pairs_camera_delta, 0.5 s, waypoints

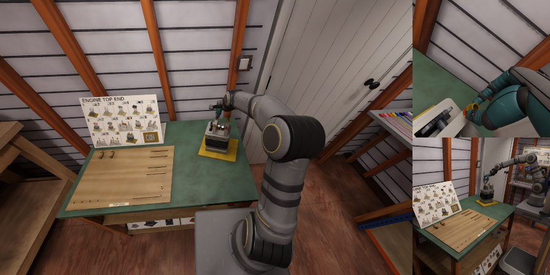R 57 -114 769, -19 62 76, -2 -77 63, 3, tips 13 29 104, 14 50 106, 5 38 52. Base. Camera 746, 0 -65 -76

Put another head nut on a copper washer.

position x=-1 y=+1 z=+1 rotation rx=+0.2 ry=+8.3 rz=-7.2 grip=-3 thumb thumb_x=+1 thumb_y=+10 thumb_z=-3 index index_x=+1 index_y=-10 index_z=-3 middle middle_x=+0 middle_y=+0 middle_z=+0 | base forward=+0 left=+0 turn_left=+0.0
